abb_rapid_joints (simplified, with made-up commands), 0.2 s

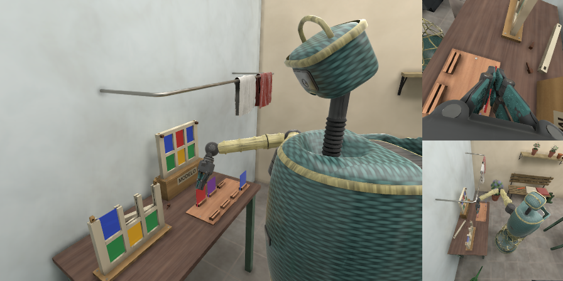R joints 106 117 66 119 111 64 -60, 433 -592 121, 34 50 -79, 82 -57 -1, 3. Torso joints 645. Base. Camera 356 521 801, 0 -94 -34, -100 1 -3
MoveAbsJ [106.1,117.2,66.2,118.7,111.3,64.1,-60.5], v10, fine, tool0;
g_MoveTo 3.0;
Set_torso [644.7];
Set_base [0.0,0.0,0.0];

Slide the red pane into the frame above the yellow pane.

MoveAbsJ [106.6,116.9,69.3,119.8,111.8,66.6,-57.6], v200, fine, tool0;
g_MoveTo 0.0;
